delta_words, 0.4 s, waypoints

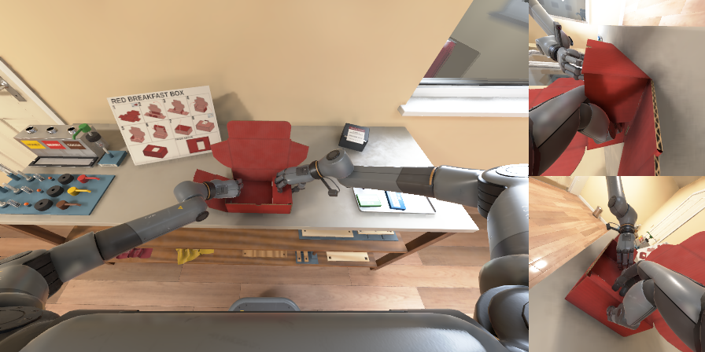R 90 603 407, -19 97 13, -98 -20 6, 30, tips 17 26 122, 26 73 124, 6 73 123, -15 77 121. L -130 645 444, 6 70 71, -100 6 2, 0, tips 14 -43 122, 24 -56 125, 6 -55 125, -13 -55 120. Base. Head 0 52. Camera 669, 0 79 62, 100 0 0

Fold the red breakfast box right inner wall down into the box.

R left 2 down 25 away 6 tipaway 2 ccw 1 tipright 10 close 14t500505499i500497500m500498499r500498500 L left 4 down 12 away 2 tipaway 1t509466481i498523488m500514493r500503499 B500500500
